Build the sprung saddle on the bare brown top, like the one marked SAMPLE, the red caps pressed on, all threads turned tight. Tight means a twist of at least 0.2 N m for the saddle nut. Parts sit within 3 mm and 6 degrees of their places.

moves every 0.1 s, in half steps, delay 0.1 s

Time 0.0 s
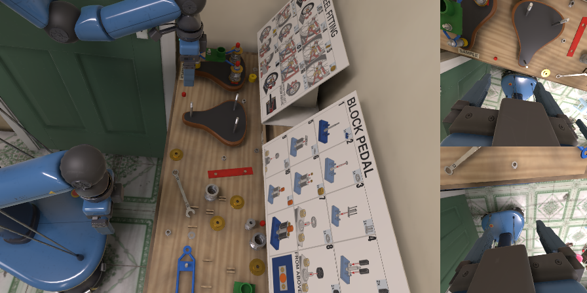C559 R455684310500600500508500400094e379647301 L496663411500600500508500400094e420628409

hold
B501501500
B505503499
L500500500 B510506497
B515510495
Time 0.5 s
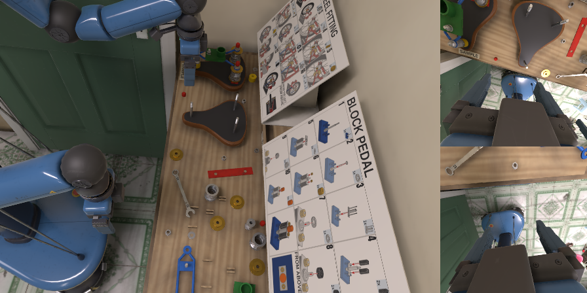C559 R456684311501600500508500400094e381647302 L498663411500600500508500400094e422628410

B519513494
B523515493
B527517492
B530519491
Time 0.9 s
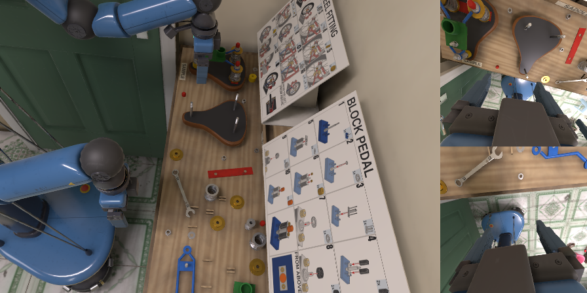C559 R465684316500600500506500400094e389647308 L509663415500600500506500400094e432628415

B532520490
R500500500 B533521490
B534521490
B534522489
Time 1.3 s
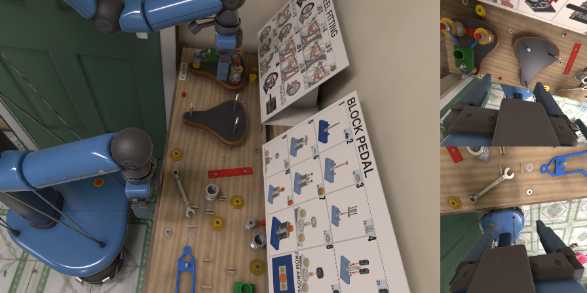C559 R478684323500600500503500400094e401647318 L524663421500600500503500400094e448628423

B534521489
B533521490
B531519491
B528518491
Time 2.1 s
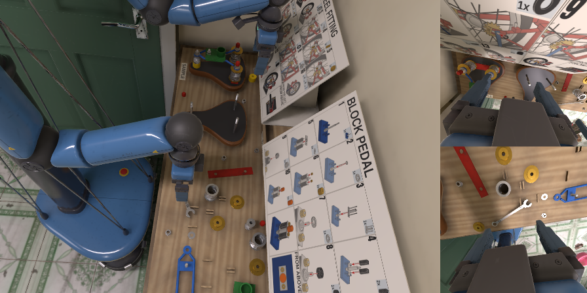C559 R500684333500600500498500400094e422647332 L551664429500600500497500400094e475628435

B507505497
hold
hold
hold
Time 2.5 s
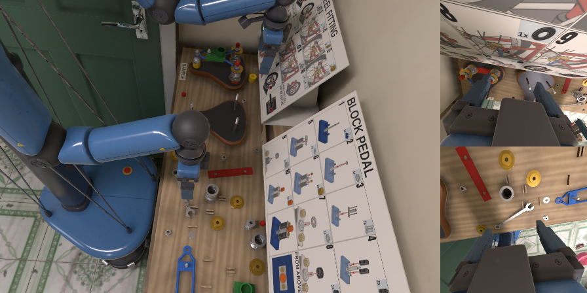C559 R501684334500600500497500400094e424647333 L553663429500600500497500400094e477628436

hold
hold
hold
R529512519500498500460
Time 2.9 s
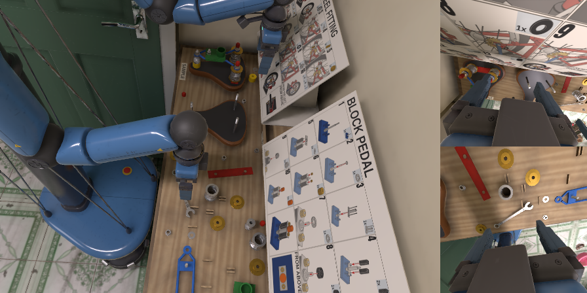C559 R501684334500600500497500400094e424647333 L553663429500600500497500400094e477628435

R557524538500494500460
R586534553500486500460
R602542565500482500460
R606542569500480500461
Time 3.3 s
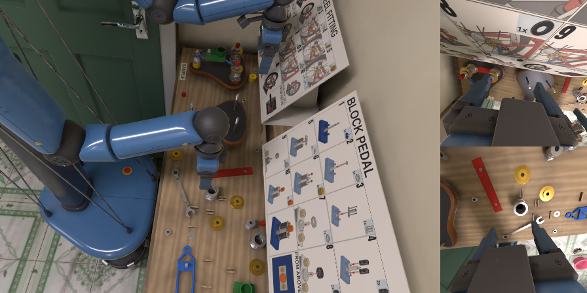C559 R518691345500600500506500400060e440645335 L553663429500600500497500400094e477628436

R598542563502482500500
R570544546502488498500
R539544527500494498500
R516532511
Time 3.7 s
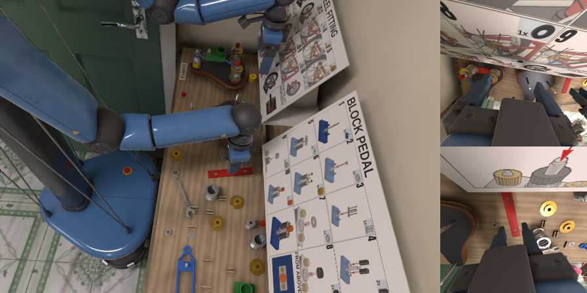C559 R533701355499600499515500401035e455639340 L553664429500600500497500400094e477628436

R504514502
hold
hold
R500500500
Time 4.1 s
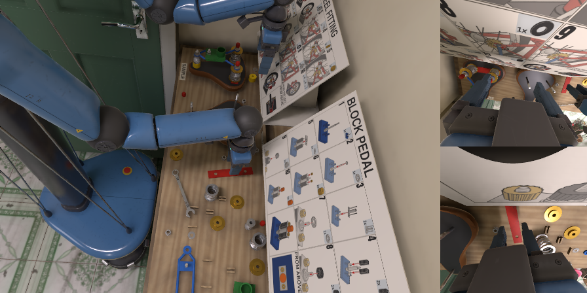C559 R534703355500600500516500401035e456639340 L553663429500600500497500400094e477628436

hold
hold
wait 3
R498500500
hold
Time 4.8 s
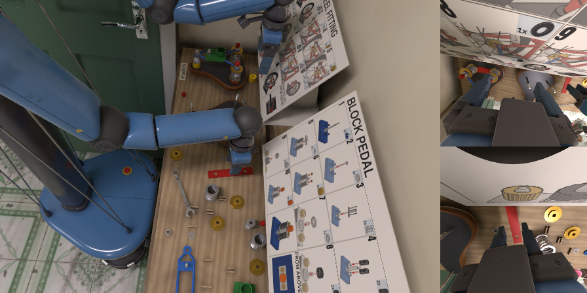C559 R534703355500600500516500401035e456639340 L553663429500600500497500400094e477628436

hold
R500498500
hold
R500502498
R498524498
R498544500
R498546500
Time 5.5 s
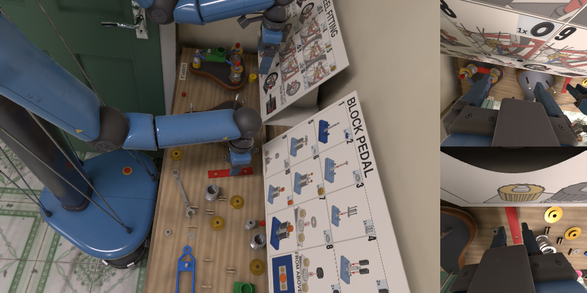C559 R534707355500600500516500401035e456639340 L553663429500600500497500400094e477628436

R500534500
R500518500
hold
hold
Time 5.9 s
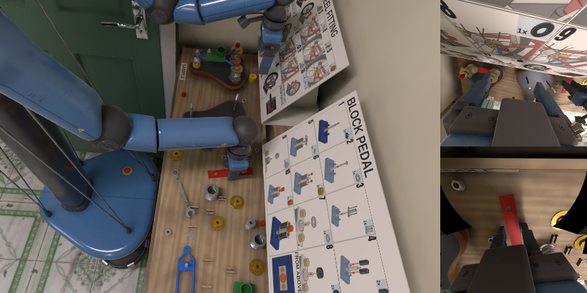C559 R534713355500600500516500401035e457638340 L553663429500600500497500400094e477628436

R498500500502500500481
hold
hold
hold
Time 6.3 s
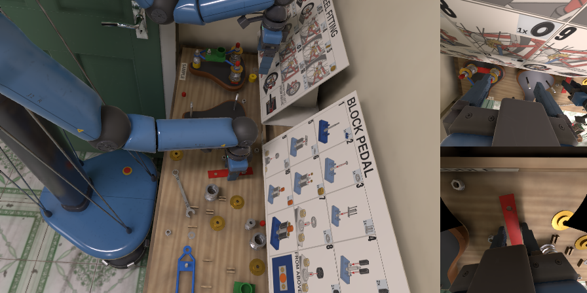C559 R533713355500600501516501401035e457638340 L553663429500600500497500400094e477628436

hold
hold
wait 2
R500472502500496500500
R502442506500488500500
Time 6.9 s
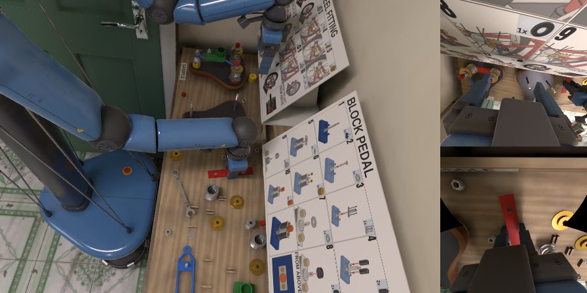C559 R533713355499600501516501401025e456639340 L553663429500600500497500400094e477628436

R505416522500468500500
R505402536498448500500
R507404544498436500500
R510416548500432502500
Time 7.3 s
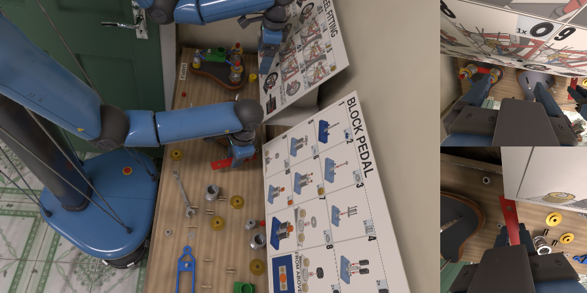C559 R535694360500600500544500410025e457638343 L553663429500600500497500400094e477628436

R512432554500430502500
R512446564500430500500
R514462574500430500500
R515476582500430500500
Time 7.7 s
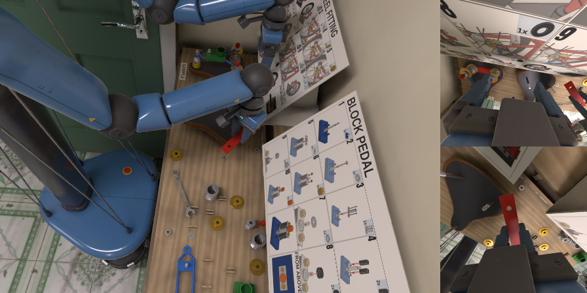C559 R537680373500600500583500445025e463633349 L553663429500600500497500400094e477628436

R517490587502436500500
R517502587502444500500
R514512574500460500500
R510516554500474500500
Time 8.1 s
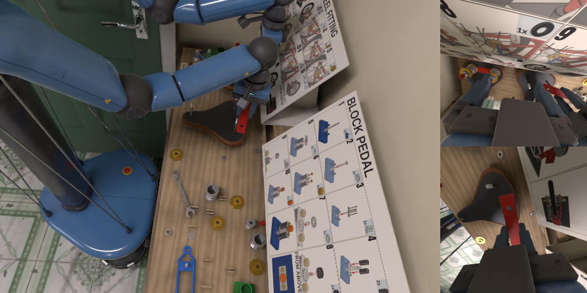C559 R541679392499600500599501487025e470626359 L553663429500600500497500400094e477628436

R505514530502486500500
R502508512
R500504502
hold
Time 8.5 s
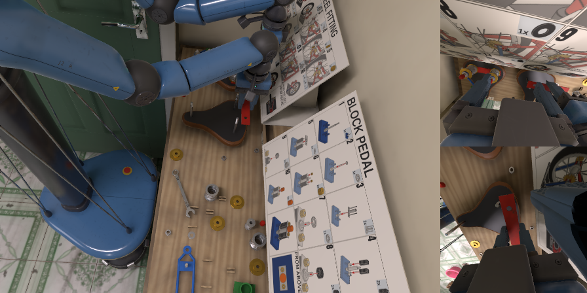C559 R542682398499600500600501496025e471624361 L553663429500600500497500400094e477628436

hold
hold
R480500507
R462500511500498500500
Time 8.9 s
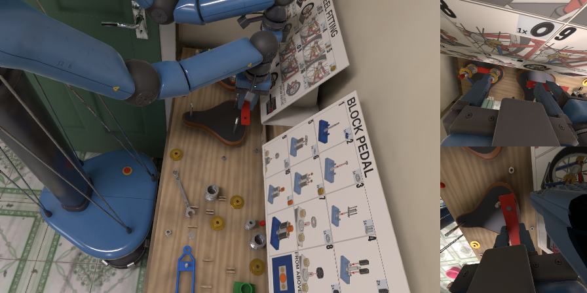C559 R540682398499600500600501496025e470625361 L553663429500600500497500400094e477628436

R468502509
R484504505
R496508500
R500510500
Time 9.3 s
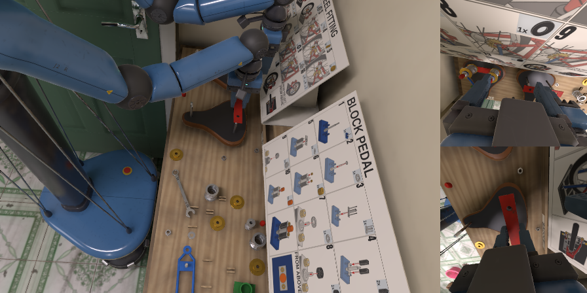C559 R536683400499600500600501497025e467628360 L553663429500600500497500400094e477628436

R502510500
R500508500
R498504500
hold
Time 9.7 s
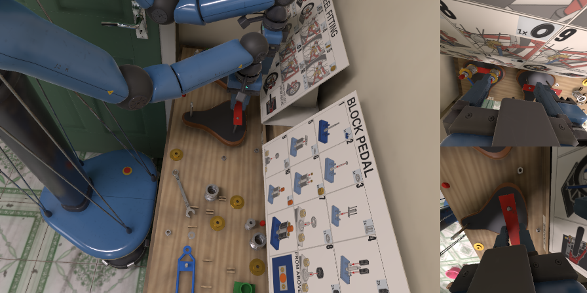C559 R536686400499600500600501497025e467628360 L553663429500600500497500400094e477628436

hold
hold
R500524500
R500550500
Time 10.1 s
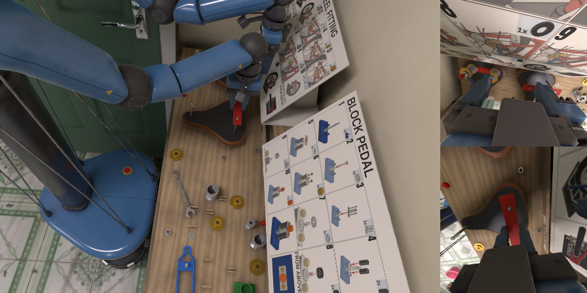C559 R536688400499600500600501497025e467628360 L553663429500600500497500400094e477628436

R500564498
R500562500500500498500
R500554500
R500540500
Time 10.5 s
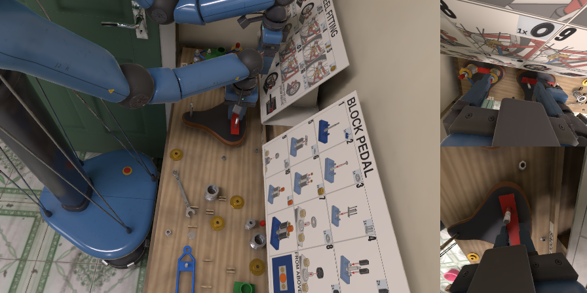C559 R536701399499600500600501497025e468627361 L553663429500600500497500400094e477628436

R500522500
hold
hold
hold
R498498500500500500510
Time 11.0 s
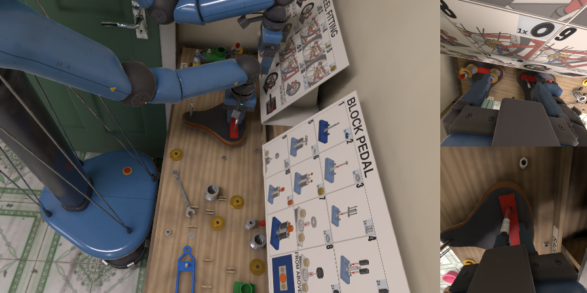C559 R536704399500600500600500497025e469626362 L553663429500600500497500400094e477628436

R500498500500500500508
R500500500
hold
hold
hold
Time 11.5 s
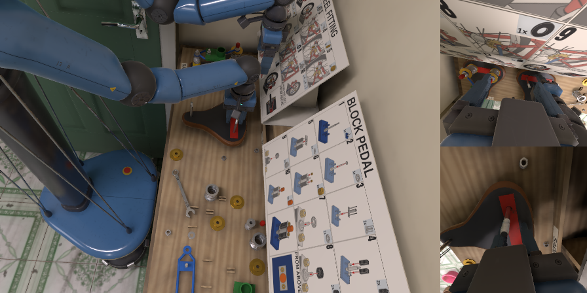C559 R536704400500600500600500497033e469626362 L553663429500600500497500400094e477628436

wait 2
R500468500
R498434500
R496404498
R486394492
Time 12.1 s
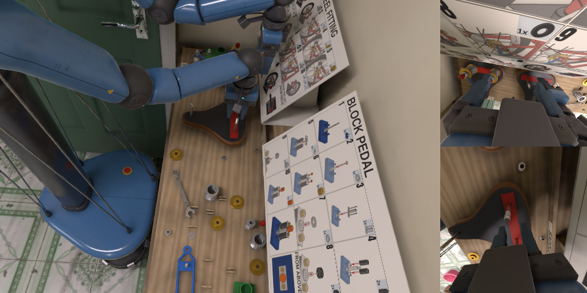C559 R536692399500600500600500497033e466628360 L553663429500600500497500400094e477628436

R447436474
R408492455
R388522442
R386528438
